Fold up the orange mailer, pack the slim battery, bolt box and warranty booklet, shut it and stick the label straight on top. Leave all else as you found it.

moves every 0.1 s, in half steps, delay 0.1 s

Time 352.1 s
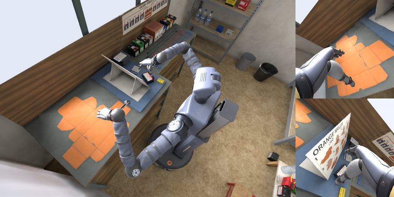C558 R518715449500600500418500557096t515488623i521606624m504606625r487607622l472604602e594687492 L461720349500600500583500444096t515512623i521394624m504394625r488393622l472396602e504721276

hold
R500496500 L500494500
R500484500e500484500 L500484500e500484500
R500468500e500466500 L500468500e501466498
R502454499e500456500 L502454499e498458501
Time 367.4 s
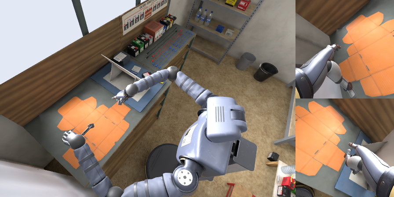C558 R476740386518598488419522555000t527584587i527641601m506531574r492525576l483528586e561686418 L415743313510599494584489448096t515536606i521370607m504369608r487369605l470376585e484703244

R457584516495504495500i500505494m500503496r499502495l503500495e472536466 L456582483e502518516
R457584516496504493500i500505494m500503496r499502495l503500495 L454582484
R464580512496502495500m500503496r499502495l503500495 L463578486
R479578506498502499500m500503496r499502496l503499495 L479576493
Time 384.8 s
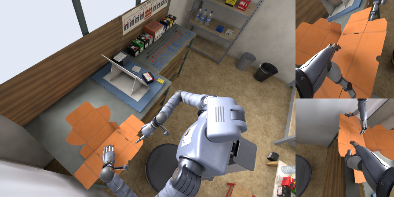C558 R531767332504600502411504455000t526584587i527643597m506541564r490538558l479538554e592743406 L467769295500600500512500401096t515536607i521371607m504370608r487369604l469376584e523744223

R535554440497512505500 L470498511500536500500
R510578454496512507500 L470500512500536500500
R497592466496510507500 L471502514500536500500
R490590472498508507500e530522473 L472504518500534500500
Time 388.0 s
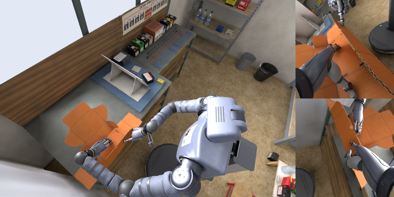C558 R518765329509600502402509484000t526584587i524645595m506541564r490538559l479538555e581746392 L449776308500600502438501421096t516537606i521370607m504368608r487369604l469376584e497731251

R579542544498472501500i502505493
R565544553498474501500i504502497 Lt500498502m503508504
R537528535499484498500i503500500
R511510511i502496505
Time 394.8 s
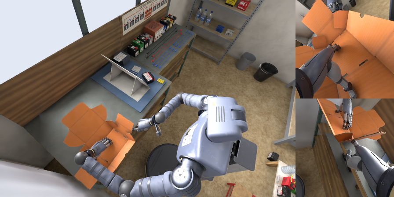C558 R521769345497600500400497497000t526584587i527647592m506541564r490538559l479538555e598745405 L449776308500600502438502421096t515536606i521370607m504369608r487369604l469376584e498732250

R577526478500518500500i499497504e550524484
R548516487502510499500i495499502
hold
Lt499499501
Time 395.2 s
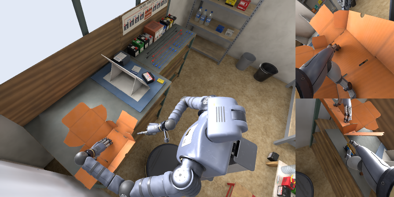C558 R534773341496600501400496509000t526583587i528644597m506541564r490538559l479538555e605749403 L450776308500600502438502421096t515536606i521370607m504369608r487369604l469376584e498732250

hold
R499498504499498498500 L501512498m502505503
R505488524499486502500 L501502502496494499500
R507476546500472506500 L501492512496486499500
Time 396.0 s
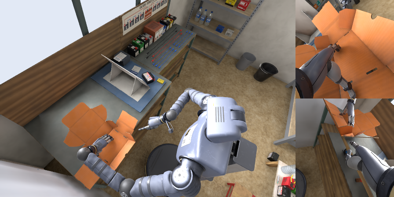C558 R535763354491600499402491484000t526583587i527644597m506541564r490538559l479538555e613733422 L453775318500600501443501418096t514535607i521370607m506374610r487369604l469376584e499734256

R477416538 L526500557t501501499m499497498
R474416534499500502500 L524502541
R467430530501510502500 L528502542
R457446525501520502500 L537500550500502500500
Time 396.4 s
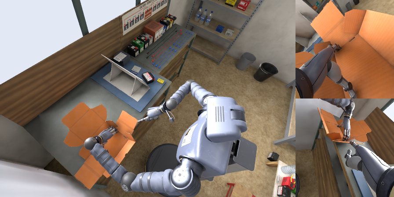C558 R528744363488599498402487484000t526583587i527644597m506541564r490538559l479538555e607723428 L460775332500600501442501419096t515536606i521370607m504370608r487370605l469376584e500736262

R449468518501528502500 L538500554
R452486513500532500500 L536502554
R471496506500520500500 L538502556m500499500
R490500501 L540500553500502500500
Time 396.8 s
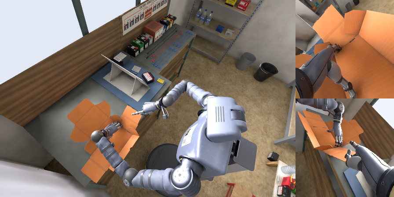C558 R519739366487599500401487502000t526584587i527644597m506541564r490538559l479538555e596724425 L467775342500600501441501419096t516536606i521370607m504370608r487370605l469376584e502738269

L540500555m499499500
L538500556
L536500554500502500500
L536500554m500499500
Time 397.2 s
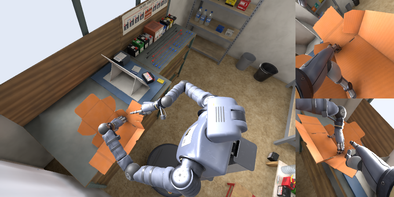C558 R519739366487599500401487503000t526583587i527644597m506541564r490538559l479538555e596724425 L477775356501600500440501420096t516536606i521370607m503370608r487370605l469376584e505738276

L538500556
L536498546
L518488497500496500500
R500500500500502500500 L496480443500488500500e497516437
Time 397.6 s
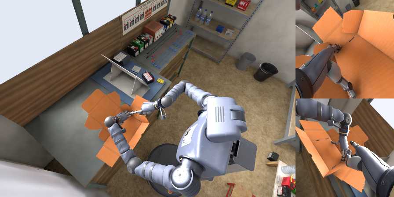C558 R519739367487599500401487503000t526583587i527644597m506541564r490538559l479538555e596724425 L484773363501600500440500420096t515536606i521370607m504369608r487370605l469376584e507739280

L480484412500484500500m500501500
L470490407500482500500
L461496411500480500500
L458498416499480498500
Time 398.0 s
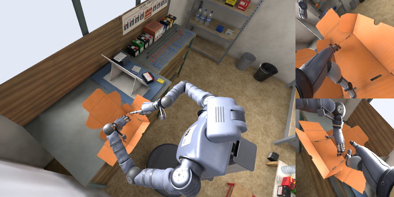C558 R519739366487599500401487504000t526583587i527644597m506541564r490538559l479538555e596724425 L479771346500600501450501413096t515536606i521370607m504370608r487370605l469376584e507742262

L456500417499480498500
L459502420500480500500
L473514447498486501500
L490524480
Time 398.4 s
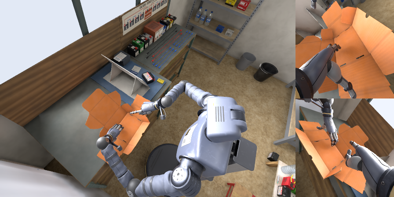C558 R519739366487599500401487504000t526583587i527644597m506541564r490538559l479538555e596724425 L470771329500600501464501407096t515536606i521370607m504370608r487370605l469376584e508742250

L498526499
L501522502
L501514502
L502508499500500500500
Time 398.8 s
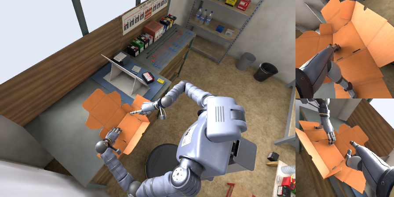C558 R519739366487599500401487504000t526584587i527644597m506541564r490538559l479538555e596724425 L469776328500600501465501406096t515537606i521370607m504369607r487370605l469376584e509743249

hold
L500506500
Lm501501502
Lt500499501
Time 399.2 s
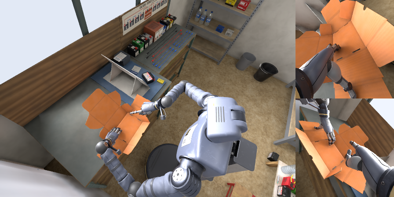C558 R519739366487599500401487504000t526583587i527644597m506541564r490538559l479538555e596724425 L469776328500600501465501406096t515537606i521370607m504369607r487370605l469376584e509743249

R500498500
hold
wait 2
R498500501500498500500 L501508498
R498500499 L501508496 B500500497
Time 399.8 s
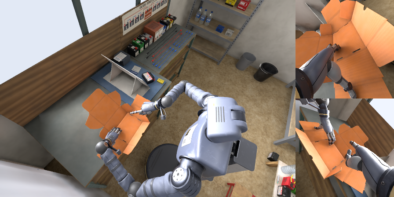C558 R519739366487599500401487503000t526583587i527644597m506541564r490538559l479538555e596724425 L469776328500600502465502406096t515537606i521370607m504369608r487370605l469376584e509743249

R497500497 L500508494498498501500t500499501m501502502 B500500493
R496500495 L500508492 B500500490
R494500493500498500500 L499508490 B500500487
R489502491500496500500 L498508486496498499500m501502501 B500500484
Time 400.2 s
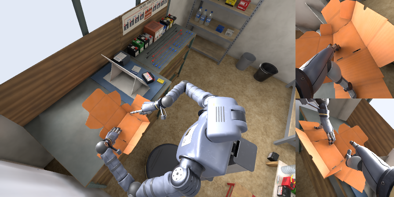C558 R520739367487599501401487505000t526583587i527644597m506541564r490538559l479538555e598725425 L469776329500600502464502407096t516537606i521370607m504369608r487370605l469376584e508743250

R489502489500494500500 L498508480496496499500 B500500482
R486500485500494500500 L497508474498496499500t499499501m500502501 B500500481
R484500482500494500500 L496508470498494499500 B500500479
R483500478500492500500 L495508466496494501500 B500500478
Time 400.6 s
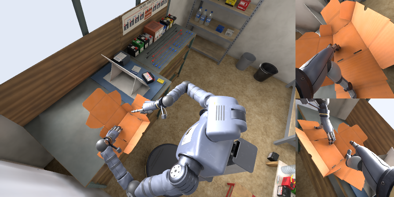C558 R521739368487599501401487506000t526584587i527644597m506541564r490538559l479538555e601725423 L470776331501600502463502407096t516537606i521370607m505370608r487370605l469376584e506743251

R481500478500492500500 L494508464496494501500m500500501 B500500478
R480500479500492500500 L494508462498492499500m500500501 B500500478
R479500477500492500500e473496493 L493508460498492499500t499499501 B500500478
R479500477498492501500 L493508460496492501500 B500500480
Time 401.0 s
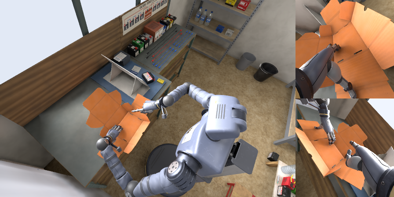C558 R521739369487599501401487506000t526583587i527644597m506541564r490538559l479538555e604725421 L470776332501600502462502408096t515537606i521370607m505370608r487370605l469376584e505743250

R481502476498492501500 L494508462496492501500m499500501 B500500481
R481502478500492500500 L492508463498492499500 B500500483
R482500480500492500500 L493508467498494499500 B500500485
R483500482500494500500 L493508469498494501500 B500500489
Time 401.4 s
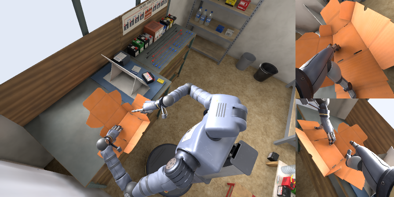C558 R521739369487599501401487506000t526583587i527644597m506541564r490538559l479538555e605726419 L470776332500600502462502407096t515536606i521370607m504369608r487370605l469376584e503742249

R485500483500494500500 L494508471498494501500 B500500492
R487500485 L494508472498494499500t500499501 B500500495
R490500488500496500500 L496506478e509502489 B500500497
R491500490 L495506483t501499501m500504503
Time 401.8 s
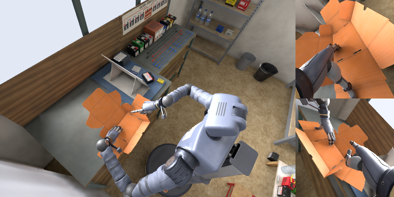C558 R520739367487599500401487505000t526583587i527644597m506541564r490538559l479538555e604726418 L469776330500600501464501407096t514536606i521370607m504367607r487370605l469376584e504742246

R494500493500498500500 L499508488498498501500
R496500495 L497506488t502499501m500505503
L498506492499498498500m500506503
Lm500507503
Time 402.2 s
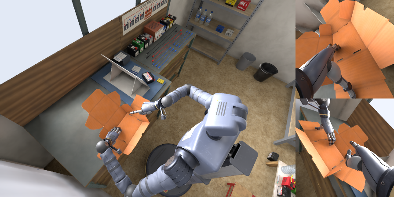C558 R519739366487599500401487503000t526583587i527644597m506541564r490538559l479538555e603726417 L469776328500600501465501406096t514536607i521370607m504367608r487370605l469376584e504742245

R498500501
L501508498t502500500
Lm500506502
hold
L500500500500500500500t503500501
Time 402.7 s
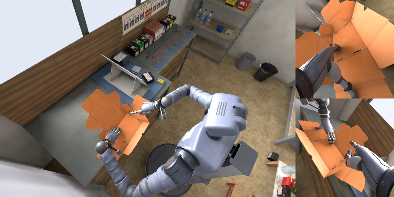C558 R519739366487599500401487503000t526583587i527644597m506541564r490538559l479538555e603726417 L469776328500600501465501406096t514536606i521370607m504370608r487370605l469376584e505742245

Lm500505503
Rt498492511i498490509m500497509r500497509l501497506 Lm500503502
Rt490451535i494449528m499515548r498511546l501501534 Lt501500500m500501502
Rt488420536i495458526m498555560r496551562l497524552 Lm500501501
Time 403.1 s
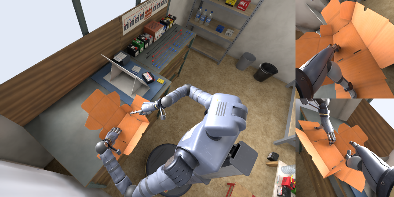C558 R519739366487599500401487503002t522561611i523616618m505540593r490536587l483534575e603726417 L469775328500600502465502406096t516536607i521370607m504372609r487370605l469376584e505742245

Rt491426526i496476515m499560548r495568549l490563542 Lt501500499m500500501
Rt497448506i499500502m499555516r498560519l491562518 Lt500500499
Rt500473497i499500501r501525502 L500504500m500499500
Rt500485496i500501500r501511499l502513495 Lt499500500
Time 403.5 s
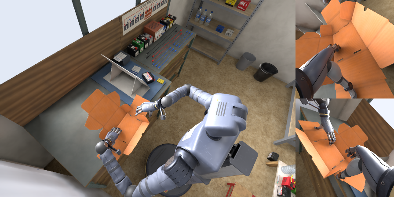C558 R519739366487599500401487503093t516496625i521606624m504603626r487602622l471596607e603726417 L469775328500600502465502406096t517537606i521370607m504372609r487370605l469376584e505742245

Rl502507496 Lm500499499
Rm500501500l501507496 Lt499500500m500499499
Lt498500500m500499499
Lm500499500
Lm500499500
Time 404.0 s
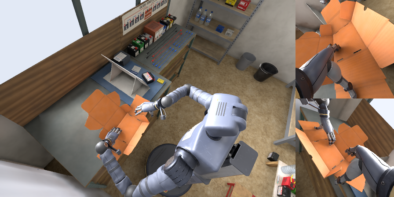C558 R519739366487599500401487503096t515488623i521606624m504606625r487607622l473603603e603726417 L469776328500600501465501406096t515537606i521370607m504370608r487370605l469376584e505742245

Lt499499501
hold
Lt499499501
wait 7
Lt498499500m499500500
hold
hold
hold
Lt500500501
hold
hold
Lt500499501m500500501
Lt501499501
hold
Lm501500500
Lt501500500
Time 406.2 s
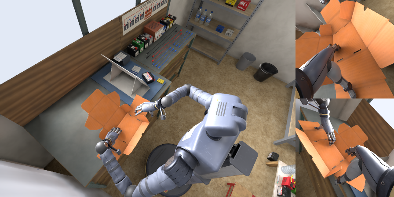C558 R519739366487599500401487503096t515488623i521606624m504606625r487607622l472603603e603726417 L469776328500600501465501406096t515536606i521370607m504369608r487370605l469376584e505742245

R499500498 Lm501501500
R498504471500512500500
R495508437500528500500 Lm500501500
R491512415500534500500
R488516414500534500500
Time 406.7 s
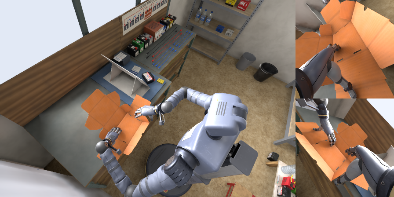C558 R517741352487599503404487523096t515488623i521606624m504606625r487607622l472603603e592730408 L469776328500600501465501406096t515536606i521370607m504369608r487370605l469376584e505742245

R491534430503530503500
R496556449504522507500
R499572473503512510500e512530476
R501580489503504510500e531526498
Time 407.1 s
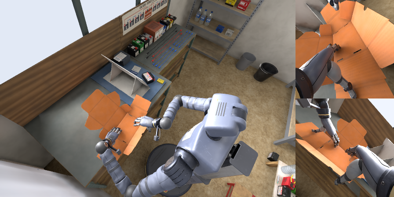C558 R516751343483598507408482536096t515488623i521606624m504606625r487607622l472603603e587737396 L469776328500600501465501406096t515536606i521370607m504369608r487370605l469376584e504742245

R502584499503500510500e540524503
R500582500503500510500e540524503
R497572503502500508500e531518500
R491560507504500505500
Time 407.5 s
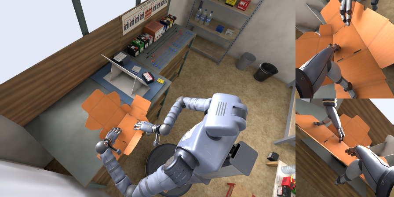C558 R516769343476597509410475536096t515488623i521606624m504606625r487607622l472603603e595742397 L469776328500600501465501406096t515536606i521370607m504370608r487370605l469376584e505742245

R482534511501500502500
R477512513498500499500
R471500516499500496500
R471498516498500494500
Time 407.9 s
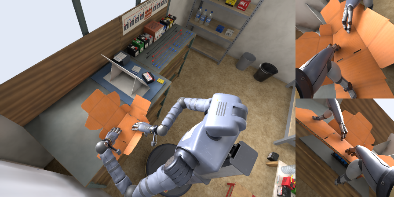C558 R511773346477597509410475535096t515488623i521606624m504606625r487607622l472603603e595742397 L469776328500600501465501406096t515536606i521370607m504370608r487370605l469376584e505742245

R471498516
R471498516499500496500
R477504513499500496500e485488504
R484510509 L499500498m500500501
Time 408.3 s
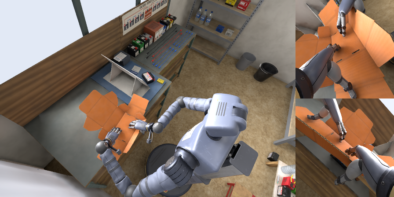C558 R505773349480598508409478536096t515488623i521606624m504606625r487607622l472603603e592739397 L469776328500600501465501406096t515536606i521370607m504370608r487370605l469376584e505742245

R491514507499500498500 L508482485498492501500
R499516502 L518458468496484501500
R502518499 L509440452494478500500
Ri500499500 L490432443492474500500
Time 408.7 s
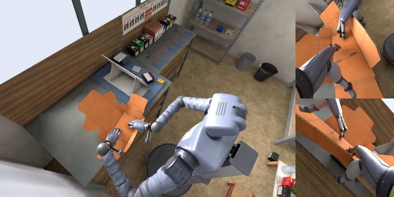C558 R504775350479597508409477536096t515488623i521607624m504610624r487607622l472603603e592740397 L471768321500600498475498403096t515536606i521370607m504370609r487370605l469376584e506739238

Rm501496502 L471430442490474501500m500500499
Rm501495502 L463432444490476501500
Ri500497501m501494502 L473454464494484500500
Ri500496502 L490482486
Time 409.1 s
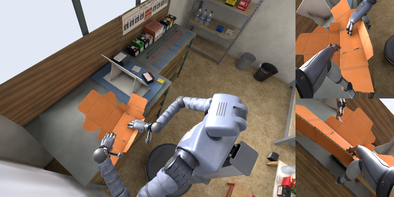C558 R504775350478597509410477536096t515488623i521606624m503609624r487607622l472603603e592740397 L465754310499600493492492401096t515536606i521370607m504370608r487370605l469376584e503732230

Rm501493503
Ri500497501 L498502501498500501500
Ri500499501m501492503
hold
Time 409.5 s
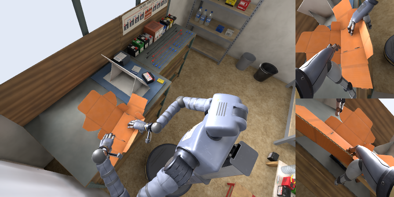C558 R504775350478597509410476536096t515488623i521605624m504609625r487607622l472603603e592740397 L465753309499600492492492401096t515536606i521370607m504370608r487370605l469376584e503732230

Rt500501501m501492502
Rt500500501m501491502
Ri500501500
Rm502491502 Lt501500501i501503503m500503504r499502504l496500500
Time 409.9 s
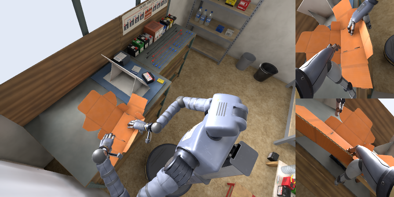C558 R504775350478597509410476536096t515487623i521605625m504608625r487607622l472603603e592740397 L465754309499600492492491401096t516536606i521370607m504370608r487369605l469376584e503731230

Ri500501499m502490502 Lt506491510i505492494m500505507r499505507l497509510
Lt505482514i505491493m500510507r499515508l500509510
Ri500501500 Lt497479513i504490492m499514506r498517508l501508509
Ri500500501m501489502 Lt493474510i502494495m498511506r497517507l500513510
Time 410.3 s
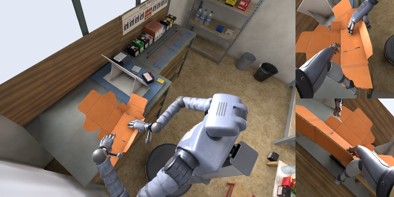C558 R504775350478597509410476536096t515488623i521605624m504608625r487607622l472603603e592740397 L465754309499600492492491401096t519522619i526362601m504379615r486383613l468384594e503731230

Lt493463508i501496497m498517504r495518505l495515510
Ri500499500 Lt498454505i500497497m500517503r497518504l495515509
Rt499500500i500501500m501489502 Lt502453499i500498498m502517502r499518503l496516507
Rm501488502 Lt506455492m502517500r502517501l498516506
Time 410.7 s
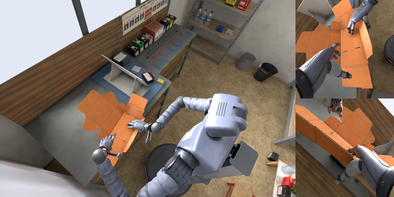C558 R504775350478597509410476536096t515488623i521604625m504608625r487607622l472603603e592740397 L465754309499600492492491401081t513474627i527357597m503399620r482404619l463402605e503732230

Ri500502499 Lt508459485m501517499r502517500l501516505
Lt506471486m501517498r502517499l503515503
Rt500499499 Lt505479486m500516497r502516497l505515502
Rt500498499 Lt504485485m500515496r502516496l506514501
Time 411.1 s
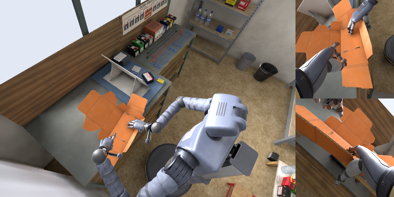C558 R504775350478597509410476536096t514488622i521606624m504608625r487607622l472603603e592740397 L465754309499600492492492401029t521432611i527357597m504420618r484425619l465423611e503732230

Rt500496498m501487502 Lt504487484m500515495r502515495l506514499
Lt503490485m501514494r502515494l506514498
Rt501498499 Lt504495490m501513493r502514493l505514497
L497502503t505498494m500513492r502513492l505514496
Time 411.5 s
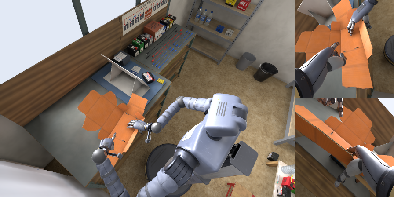C558 R504775350478597509410476536096t515484621i521606624m504607625r487607622l472603603e592740397 L465754309499600492492491401005t527419593i527357597m505440610r487447610l473442609e503732230

Rm501487502 Lt505499496m500512491r502512491l505513495
Rt500499500m501486502 Lt505500498m500511491r502511490l505513494
Lt505500499m500510490r502511490l504512493
Lt506500499m500509489r501510489l506511493
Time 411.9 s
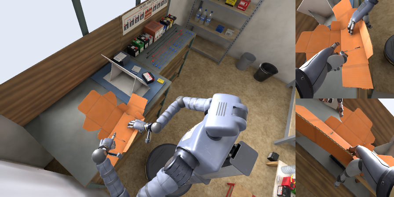C558 R504775350478597509410476536096t515483621i521606624m504607625r487607622l472603603e592740397 L465754309499600492492491401000t534418590i527357597m505454598r490461598l474457602e503732230

Rt500501500 L498508499498498501500t506500499m500508489r501509489l507511492
L497532490487496499500t504499496m500507489r501508488l508510491
Rm501486502 L496554485479492500500t495500498m500506489r501506488l508507491
Rt499500500 L495562483475490501500t492499499m500505489r501505488l506505492e504508505
